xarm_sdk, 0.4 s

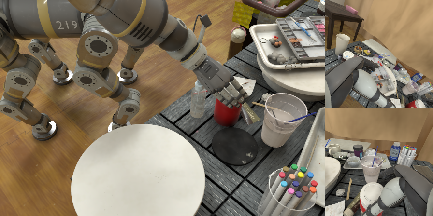R 501 -346 132, 48 31 -82, 54 -84 0, 81, tips 13 -10 103, 18 89 104, 3 90 105, -11 90 102, -24 88 86. L 614 71 306, -19 -90 -38, -98 13 18, 81, tips 13 10 103, 18 -89 104, 3 -89 105, -11 -90 102, -24 -88 86. Camera 353 -876 643, -3 67 -75, 100 1 -2
right.set_servo_cartesian([501.3, -345.8, 131.9, 179.9, -35.0, 32.8])
right.set_gripper_position(850)
right.move_thumb(12.5, -10.4, 103.3)
right.move_index(17.8, 89.0, 104.3)
right.move_middle(3.3, 89.7, 105.3)
right.move_ring(-10.5, 89.9, 102.2)
right.move_little(-23.7, 87.9, 85.7)
left.set_servo_cartesian([614.0, 71.1, 306.2, 154.7, -64.9, -74.2])
left.set_gripper_position(850)
left.move_thumb(12.6, 10.3, 103.3)
left.move_index(17.8, -89.0, 104.3)
left.move_middle(3.3, -89.5, 105.3)
left.move_ring(-10.6, -90.1, 102.1)
left.move_little(-23.7, -87.8, 85.8)

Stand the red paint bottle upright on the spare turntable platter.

right.set_servo_cartesian([511.1, -338.7, 108.1, 179.9, -34.9, 32.8])
right.move_ring(-10.6, 89.9, 102.2)
left.set_servo_cartesian([614.0, 71.3, 306.4, 154.7, -64.9, -74.2])
